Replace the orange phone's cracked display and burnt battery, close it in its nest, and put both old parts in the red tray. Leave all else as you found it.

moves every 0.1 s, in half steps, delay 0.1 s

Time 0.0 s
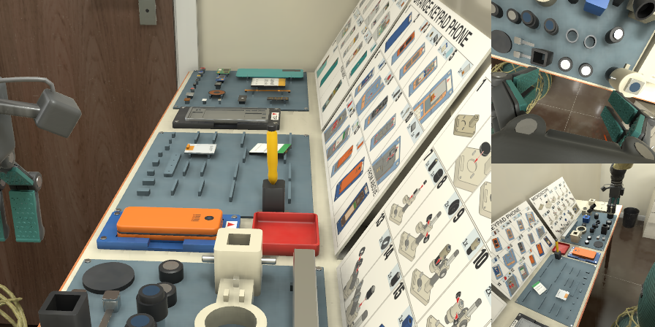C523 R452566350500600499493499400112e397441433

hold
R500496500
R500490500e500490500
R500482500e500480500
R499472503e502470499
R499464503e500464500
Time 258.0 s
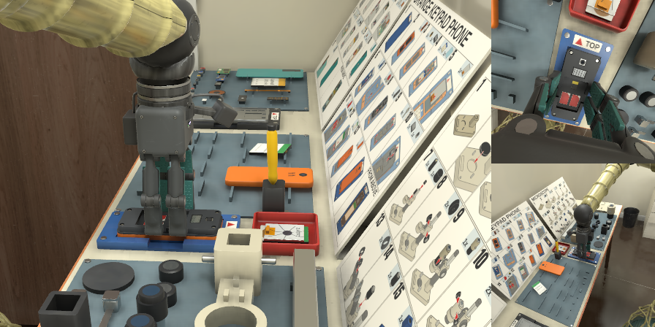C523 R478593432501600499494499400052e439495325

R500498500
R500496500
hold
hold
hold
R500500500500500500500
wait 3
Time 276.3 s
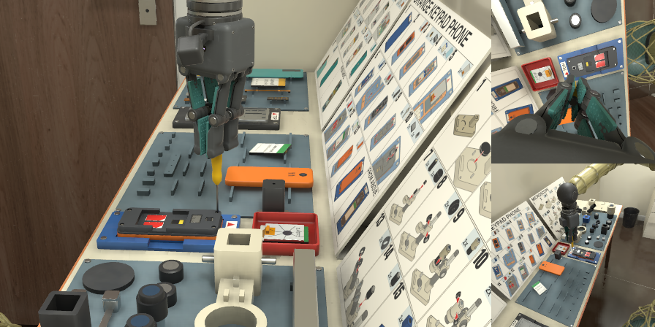C523 R493569436500600500419501558006e442491328

R501506502500584500500e499502498
R499506503498600501500e503504501
R501506502500602500500e500504500
R501506502500602500500e499506498
R500506500499602498500
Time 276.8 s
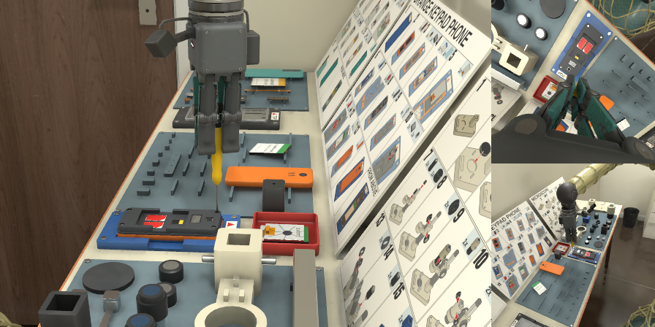C523 R493569436500600500484500599006e442491329

R500506500499602498500e497500497
R501506502498602501500e499504498
R501506502498602501500e503504501
R501506502497602499500e503502501
R498506501499602498500
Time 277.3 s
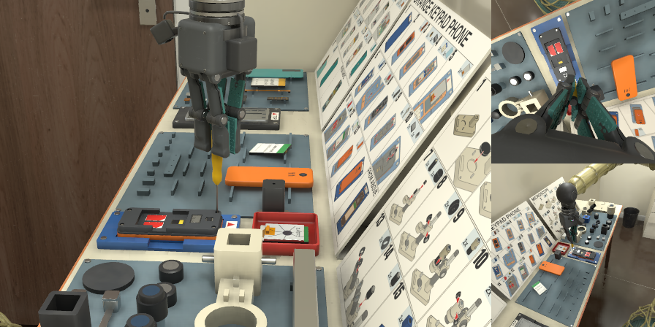C523 R493569436499600500572501570006e442491329

R500506500499602498500e497500497
R500506500498602501500e499504498
R501506502498602501500e499502498
R501506502498600501500e499500498
R500506500497602499500e499502498
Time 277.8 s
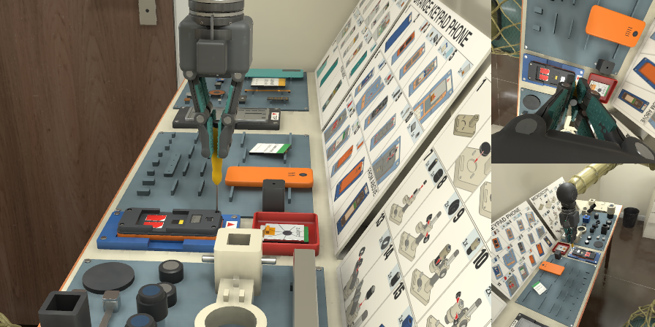C523 R493569436500600500598500482006e442491329

R500506500497602499500e498500496
R500506500498602501500e499500498
R500506500498602501500e502504499
R500506500498602501500
R500506500498602501500e500500500
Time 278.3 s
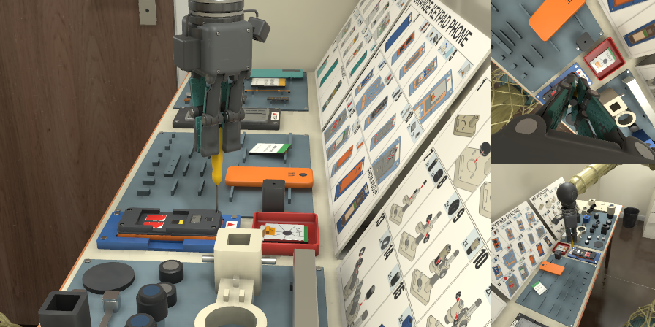C523 R493569436500600500542500409006e442491329

R498506501497602499500
R498506501497600499500e500502500
R500506500498600501500e499504498
R500506500498602501500e499502498
R500506500498602501500e499500498
